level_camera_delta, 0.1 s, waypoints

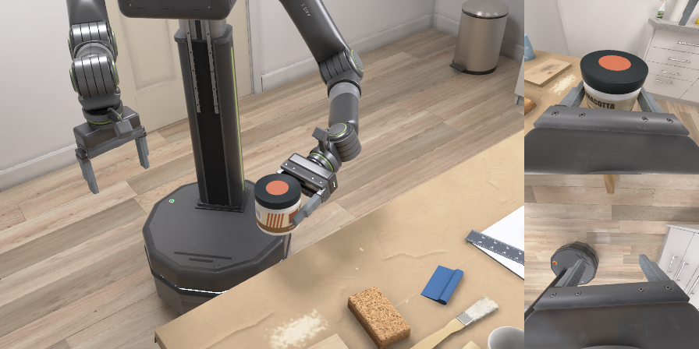R -304 653 872, 0 100 0, -76 0 -66, 100. L -2 746 864, -68 25 -70, -72 0 70, 89. Camera 860, -3 61 79, 100 5 0

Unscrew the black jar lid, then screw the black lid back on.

R500500500 L617515494500499500490
